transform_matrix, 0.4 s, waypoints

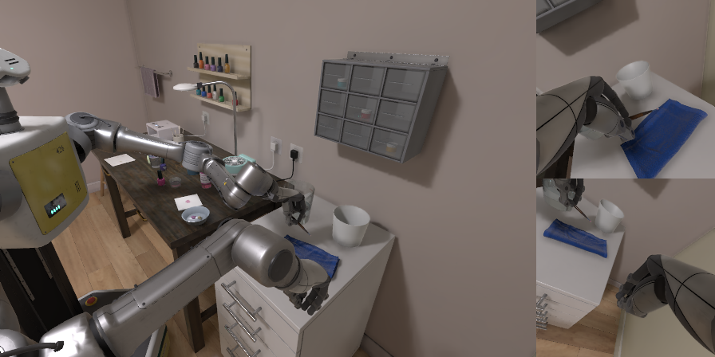R 760 -312 103, 0 0 -100, 89 47 0, 0, tips 18 45 133, 26 56 136, 6 53 134, -11 56 131. L 811 -2 82, 23 -11 -97, -85 -51 -14, 0, tips 19 -44 123, 19 -61 123, 7 -48 70, -11 -46 62. Camera 642 -680 603, 9 88 -46, 100 -9 3
right matrix: -0.465 0.885 0.001 0.760 0.885 0.465 -0.002 -0.312 -0.002 0.000 -1.000 0.103; gripper: 0.000; thumb: 0.018 0.045 0.133; index: 0.026 0.056 0.136; middle: 0.006 0.053 0.134; ring: -0.011 0.056 0.131
left matrix: 0.475 -0.849 0.233 0.811 -0.853 -0.509 -0.113 -0.002 0.215 -0.145 -0.966 0.082; gripper: 0.000; thumb: 0.019 -0.044 0.123; index: 0.019 -0.061 0.123; middle: 0.007 -0.048 0.070; ring: -0.011 -0.046 0.062

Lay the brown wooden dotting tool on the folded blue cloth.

right matrix: -0.466 0.885 0.001 0.761 0.885 0.466 -0.002 -0.312 -0.003 0.000 -1.000 0.103; thumb: 0.018 0.047 0.133; index: 0.025 0.053 0.135
left matrix: 0.722 -0.573 0.387 0.860 -0.529 -0.818 -0.224 -0.039 0.445 -0.043 -0.894 0.035; thumb: 0.020 -0.049 0.121; index: 0.020 -0.057 0.121
